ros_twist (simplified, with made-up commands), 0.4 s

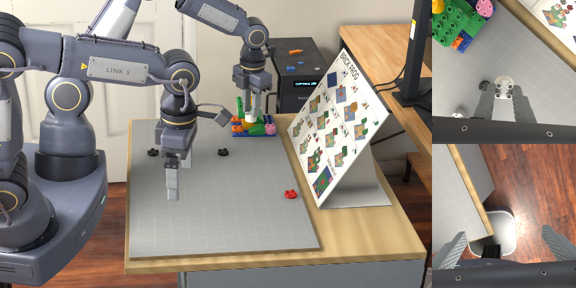R 421 -161 287, 0 0 -100, 0 -100 0, 110. L 487 432 150, 0 0 -100, 75 -66 0, 25. Base. Camera 689 -1326 1031, -15 86 -49, 99 17 1

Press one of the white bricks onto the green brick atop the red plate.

right_twist: {linear: {x: 0.000, y: 0.001, z: 0.000}, angular: {x: 0.00, y: 0.00, z: 0.00}}
right_gripper: {position: 0.110}
left_twist: {linear: {x: -0.071, y: 0.236, z: 0.027}, angular: {x: -0.01, y: -0.01, z: -1.12}}
left_gripper: {position: 0.000}
cmd_vel: {linear: {x: 0.000, y: 0.000}, angular: {z: 0.000}}
